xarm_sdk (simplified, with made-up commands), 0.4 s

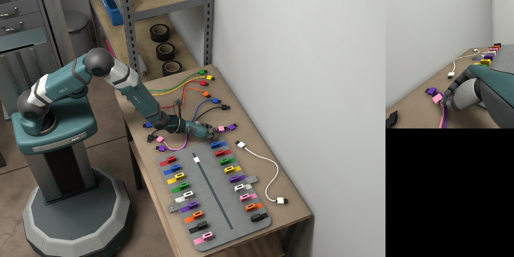R 267 643 40, -30 78 -55, 93 36 0, 0, tips 15 37 124, 16 56 125, 6 44 74. Base. Camera 1331 117 1434, -60 25 -76, 39 92 0
arm.set_servo_cartesian([267.2, 643.2, 40.2, 180.0, -56.9, 111.0])
arm.set_gripper_position(0)
arm.move_thumb(15.2, 37.4, 124.0)
arm.move_index(16.1, 56.4, 125.1)
arm.move_middle(6.4, 43.5, 73.8)
base.move(0.0, 0.0, 0.0)

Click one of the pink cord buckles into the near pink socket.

arm.set_servo_cartesian([240.3, 639.0, 35.3, 180.1, -57.0, 113.0])
arm.move_thumb(15.1, 36.8, 124.3)
arm.move_index(15.7, 57.7, 125.5)
arm.move_middle(6.4, 43.5, 74.7)
base.move(0.1, 0.0, 0.0)
